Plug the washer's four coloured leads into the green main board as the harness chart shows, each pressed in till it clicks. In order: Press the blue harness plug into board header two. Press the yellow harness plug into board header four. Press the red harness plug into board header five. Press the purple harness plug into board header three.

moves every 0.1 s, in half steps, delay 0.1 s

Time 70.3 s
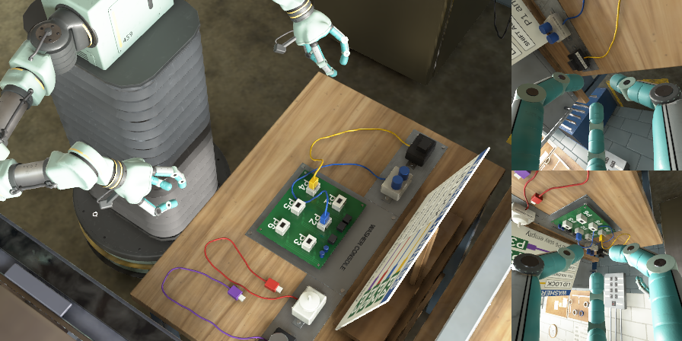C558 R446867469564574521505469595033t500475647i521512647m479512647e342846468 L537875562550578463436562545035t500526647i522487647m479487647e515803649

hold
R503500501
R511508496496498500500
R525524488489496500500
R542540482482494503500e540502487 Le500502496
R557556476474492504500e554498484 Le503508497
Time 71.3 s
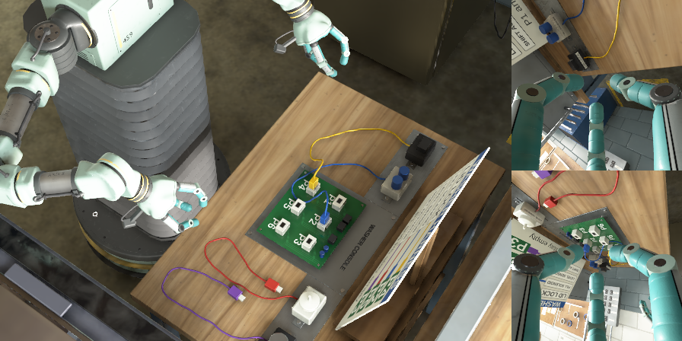C558 R456878463562578512500485599034t500475647i521512647m479512647e353846465 L537875562550578463436562545035t500526647i522487647m479487647e516803649

R586594462437468509500e599488490
R583590464432462511500e603482495
R577580466430458512500e604484498
R571568466429456515500e602480504
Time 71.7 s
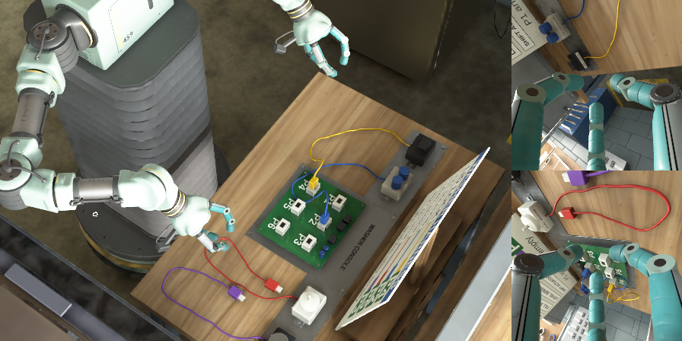C558 R471894456557582495484517597034t500475647i521512647m479512647e369844463 L537876562550578463436562545035t500526647i522487647m479487647e516803649

R561556470430454514500e593478507
R554546473435454514500e583472511
R544534476441456514500e573474512
R537522479449462513500e567480513
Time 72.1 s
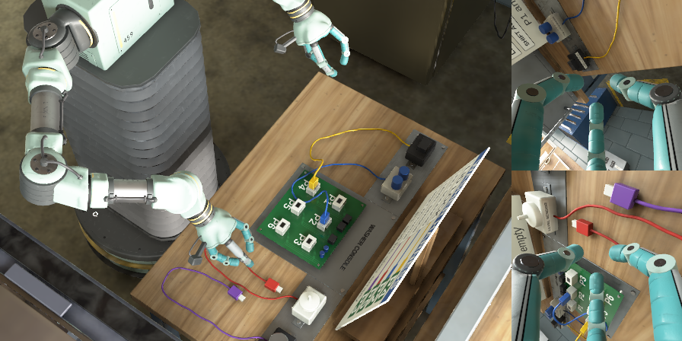C558 R484907449554580475455553572034t500475647i521512647m479512647e384840464 L537876562550578463436562545035t500526647i522487647m479487647e516803649

R527516485459468511500e549486511
R520508490471478507500e538492509
R509504495482486505500e528496506
R504500499
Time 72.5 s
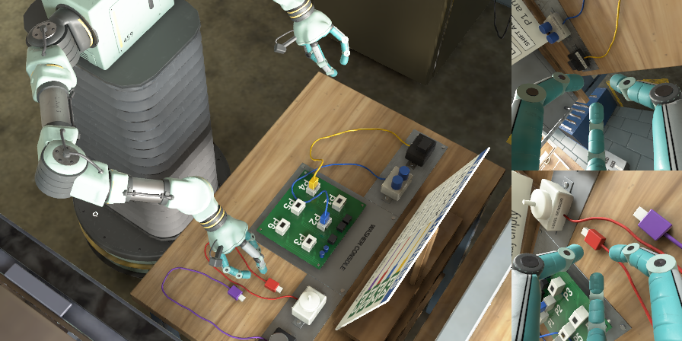C558 R490911446555576465439565545034t500475647i521512647m479512647e392837465 L537875562550578463436562545035t500526647i522487647m479487647e516803649

hold
hold
hold
hold
R509504496497500497500
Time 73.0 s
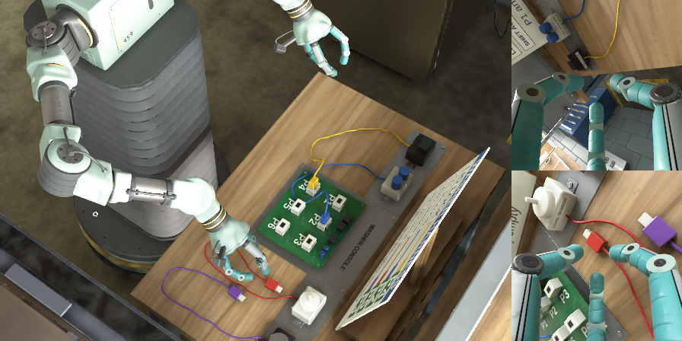C558 R490911445555576464437566542034t500475647i521512647m479512647e394837466 L537875562550578463436562545035t500526647i522487647m479487647e516803649

R518514491495500493500
R528524485491500488500
R530528482492500486500
R530528482493500488500
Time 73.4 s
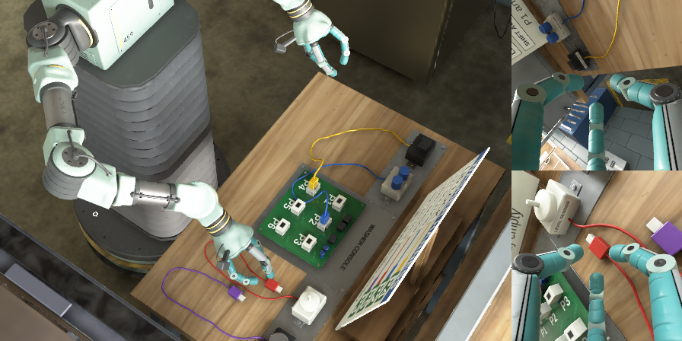C558 R494914443558572462440569540034t500475647i521512647m479512647e395840466 L537875562550578463436562545035t500526647i522487647m479487647e516803649

R524526484495500491500
R517520489
R512514493
hold
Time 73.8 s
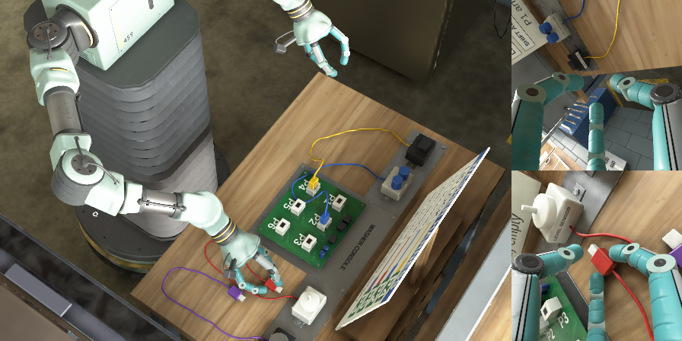C558 R498919440561568460443573538034t500475647i521512647m479512647e398846466 L537876562550578463436562545035t500526647i522487647m479487647e516803649

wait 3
Ri501501500m499501500
R498500501
hold
hold
Rt500505499i497499500m503499500
Rt500512499i490495500m510495500
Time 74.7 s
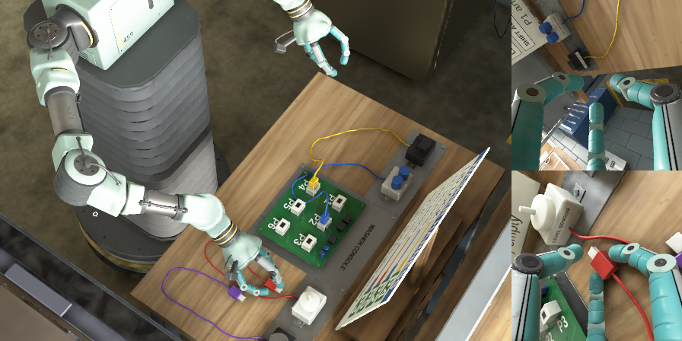C558 R499920440561568460443573537033t500475647i521512646m478512646e399848467 L537875562550578463436562545035t500526647i522487647m479487647e516803649

Rt500507497i493496497m508496497
R499498503t500513494i483490491m517490491
Rt500517489i474486482m526486482
Rt500517490i473487481m527487481
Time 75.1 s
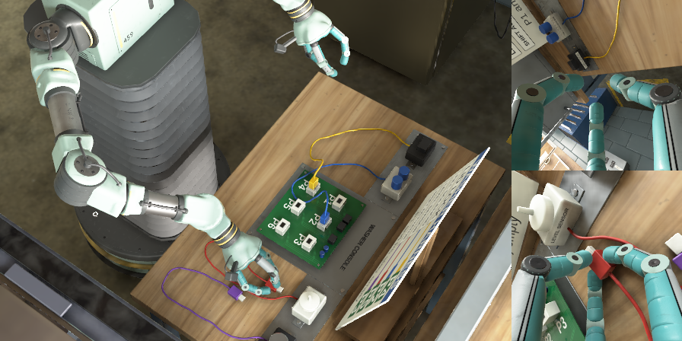C558 R499920439561568460443573537014t500489642i516505645m484505645e399848467 L537876562550578463435562545035t500526647i522487647m479487647e516803649

Rt500510494
Rt500507496i473491482m527491482
Rt500506497
R496498501
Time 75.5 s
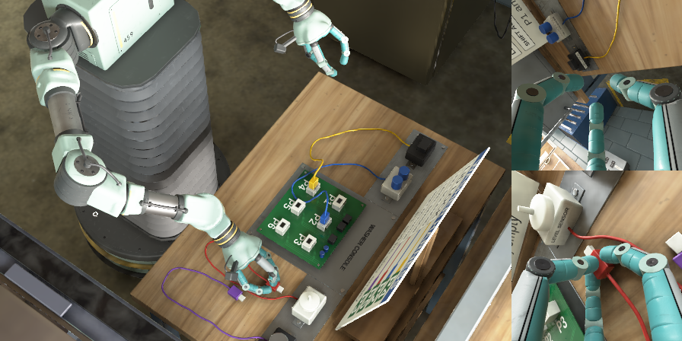C558 R499920440561568460443573537010t500494639i516504644m484503644e399848467 L537875562550578463436562545035t500526647i522487647m479487647e516803649

Rm528491482
hold
R499498503i472491482m528492482
Ri472492482
hold
Rt500505498
hold
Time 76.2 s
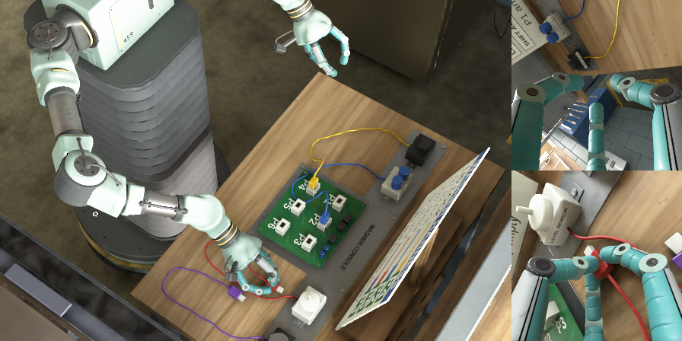C558 R499920440561568460443573537010t500494639i516504644m484504644e399848467 L537875562550578463436562545035t500526647i522487647m479487647e516803649

Rm529492481
R497494503
R498478505498498501500i471492481
R498460507493494505500m529493481e508466503
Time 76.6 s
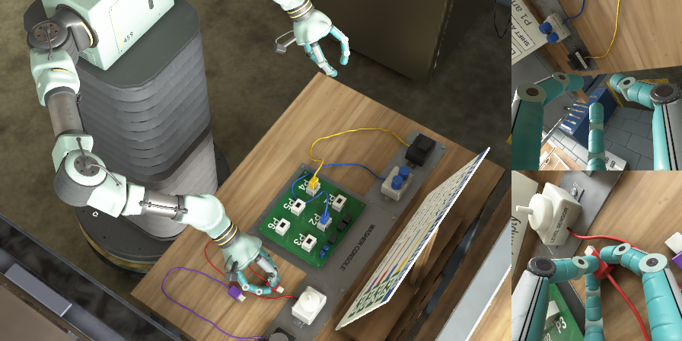C558 R499920440561568460443573537010t500494640i516504644m484504644e399848467 L537875562550578463436562545035t500526647i522487647m479487647e516803649

R502440510483480513500i471493481
R505430518472466522500e514438508
R506426528460452530500t500504498m530493481e510436509
R507428536452444538500e515442511
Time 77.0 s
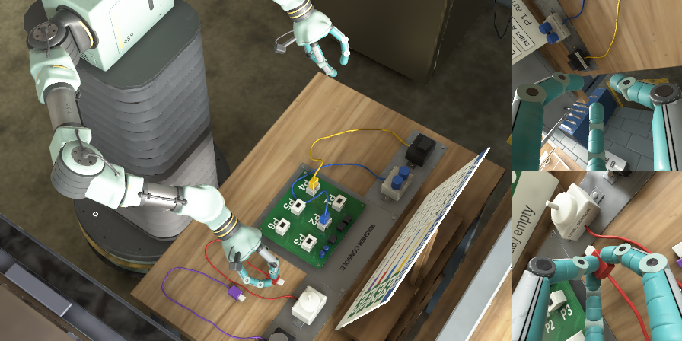C558 R499911441561569460434571522009t500494640i516504644m484504644e399840467 L537875562550578463436562545035t500526647i522487647m479487647e515803649

R510436543447438542500e518452512
R512442547446434542500m530493480e521452515
R513450551446430542500i470493480e523462515
R512456553444428545500e525466516
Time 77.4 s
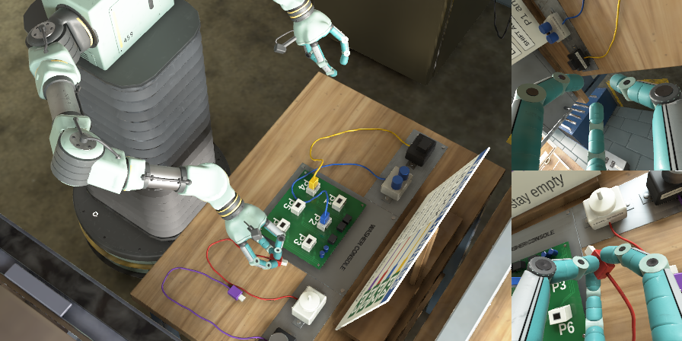C558 R501901448559571461419553475009t500494640i516504644m484504644e401831469 L537876562550578463435562545035t500526647i522487647m479487647e516803649

R512464553444428545500t500503499e525472516
R513468555444426545500m531493480e531470520
R513472557446426544500e531472520
R514476559446424544500e535470523
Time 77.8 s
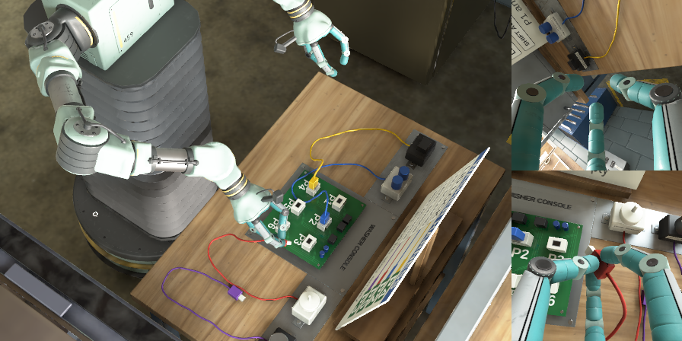C558 R503896456557573462427523435010t500494640i515504644m484504644e404825471 L537876562550578463436562545035t500526647i522487647m479487647e516803649

R515480561446424542500t500503499m531493479e536476522
R515484561446424542500e538474526
R515490561447424542500t500502499i469493480e539486524
R515492561450424543500e543482528
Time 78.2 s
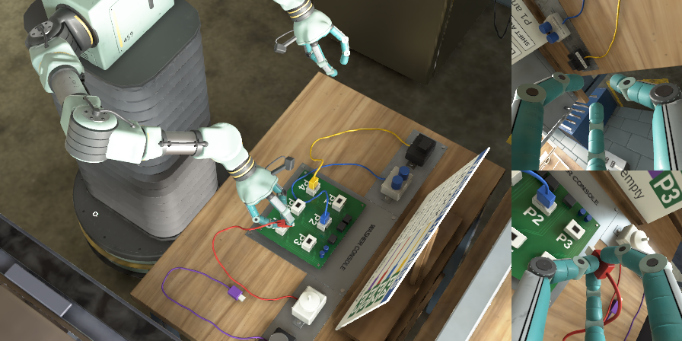C558 R506892467554575463468478408010t500494640i515504644m484504644e409820475 L537875562550578463436562545035t500526647i522487647m479487647e516803649

R515498561452424542500i469493479e542490527
R516502564451426540500e547484533
R516510564452428538500e548494531
R516516563456430536500e549496533
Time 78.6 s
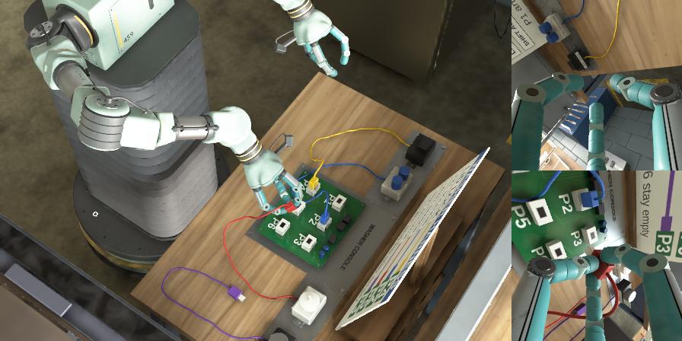C558 R509893477552578464517450415010t500494640i515504644m484504644e416817479 L537876562550578463436562545035t500526647i522487647m479487647e516803649

R514526559459436533500t500501500e549502533
R512536553465442531500e548512529
R509544546471452524500t500510494i472489482m528489482e541528518
R506546532479464519500e534534510
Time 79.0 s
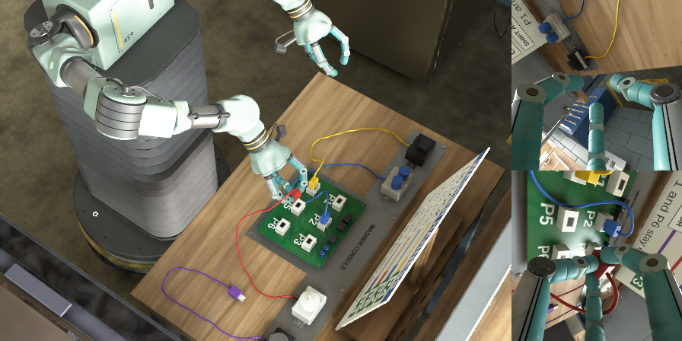C558 R512898487550579465555440442010t500494640i515504644m484504644e424816485 L537876562550578463435562545035t500526647i522487647m479487647e516803649

R503544520487478511500
R500534511i472489482
R498522505
Rm529489481
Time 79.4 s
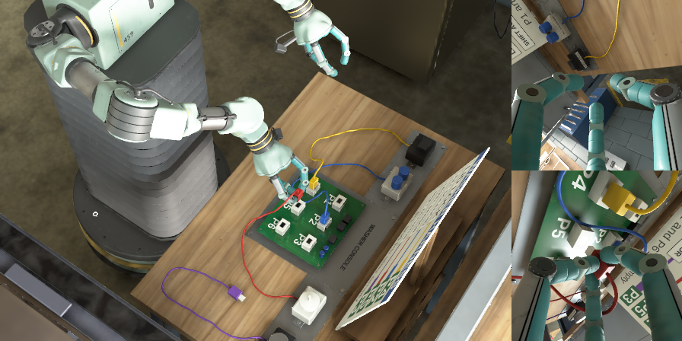C558 R513905490549580465566440455009t500495640i515504645m484503645e428820487 L537876562550578463435562545035t500526647i522487647m479487647e516803649

hold
hold
hold
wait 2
R497498499
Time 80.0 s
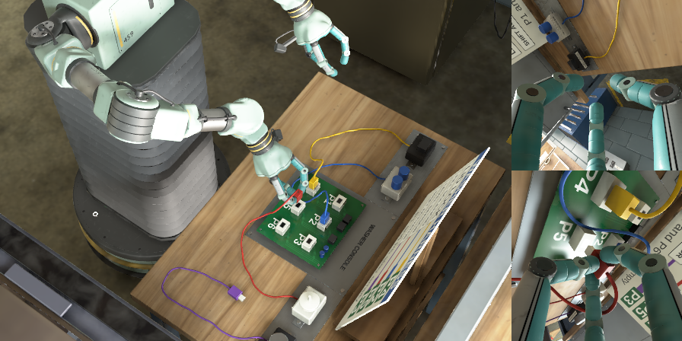C558 R513906490549580465566440455009t500495640i516504645m484503645e429821486 L537876562550578463435562545035t500526647i522487647m479487647e516803649

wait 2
R497498499499500498500
R499500498
R499502496499500496500
R500504496
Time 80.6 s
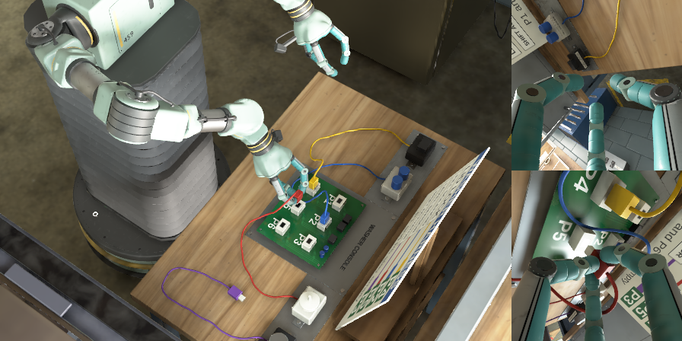C558 R513906490550579465565439455009t500495640i516504645m484503645e429822486 L537876562550578463435562545035t500526647i522487647m479487647e516803649

hold
R497502499499500498500
hold
hold
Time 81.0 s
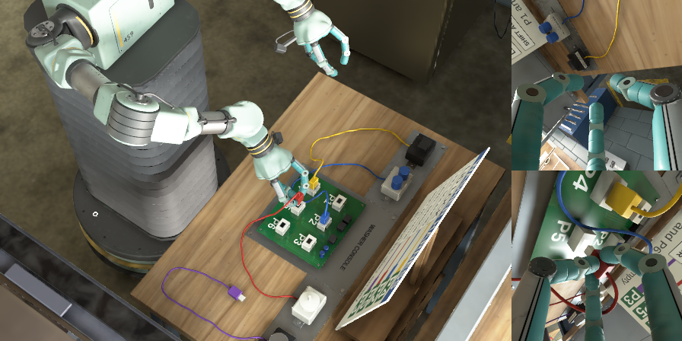C558 R513907489551579465564438455009t500495640i516504645m484503645e429823486 L537876562550578463435562545035t500526647i522487647m479487647e516803649

hold
R498498501
R499500503
R499502503
R499504503
